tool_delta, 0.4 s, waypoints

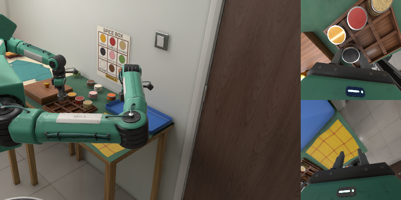R -41 636 1062, 0 100 -1, 35 -1 -94, 44. L -444 748 1395, 8 100 1, 13 0 -99, 52. Camera 814, 4 46 89, 100 -10 0

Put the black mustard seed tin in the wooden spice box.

R500500500 L498500519500500500490
